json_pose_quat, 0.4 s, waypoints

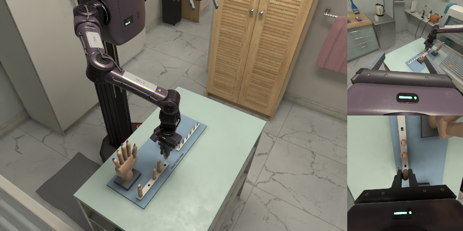R 549 -370 111, -1 -18 -98, -100 3 0, 17. L 416 217 518, 64 -65 -41, -69 -72 5, 110. Base. Camera 968 -987 1107, -36 60 -71, 86 52 0
{"right": {"position": [0.549, -0.370, 0.111], "rotation": [0.065, 0.693, -0.716, 0.063], "gripper": 0.017}, "left": {"position": [0.416, 0.217, 0.518], "rotation": [0.221, 0.784, -0.301, 0.496], "gripper": 0.110}, "base": [0.000, 0.000, 0.000]}

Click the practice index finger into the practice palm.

{"right": {"position": [0.543, -0.343, 0.152], "rotation": [0.044, 0.838, -0.540, 0.067], "gripper": 0.000}}
